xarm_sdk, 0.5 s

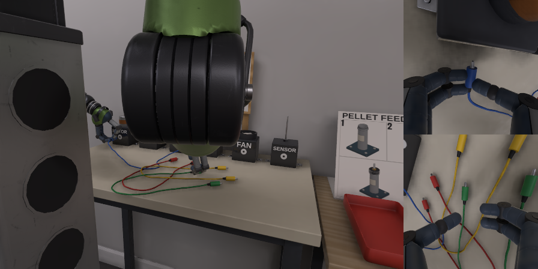R 377 -87 48, 46 18 -87, -60 -66 -45, 26, tips 0 -22 130, 12 21 130, -12 21 131. L 548 363 34, 14 -37 -92, 6 -92 38, 4, tips 0 10 126, 12 -12 130, -12 -10 130. Base. Camera -303 -366 312, 91 34 -22, 35 -93 2
right.set_servo_cartesian([376.9, -87.4, 48.2, -152.7, -11.2, -47.8])
right.set_gripper_position(173)
right.move_thumb(0.0, -21.8, 129.7)
right.move_index(11.5, 20.9, 130.4)
right.move_middle(-11.5, 20.9, 130.8)
left.set_servo_cartesian([547.6, 363.2, 34.2, 157.7, -5.9, 6.3])
left.set_gripper_position(28)
left.move_thumb(0.0, 10.1, 125.8)
left.move_index(11.5, -12.4, 130.3)
left.move_middle(-11.5, -9.7, 130.1)
base.move(0.0, 0.0, 0.0)

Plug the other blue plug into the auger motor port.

right.set_servo_cartesian([377.0, -87.4, 48.1, -152.6, -11.2, -47.8])
right.move_index(11.5, 20.8, 130.5)
right.move_middle(-11.5, 21.6, 131.1)
left.set_servo_cartesian([570.8, 362.8, 32.7, 158.0, -3.8, 4.8])
left.set_gripper_position(0)
left.move_thumb(0.0, -5.7, 114.7)
left.move_index(11.5, 3.7, 120.6)
left.move_middle(-11.5, 4.7, 121.5)
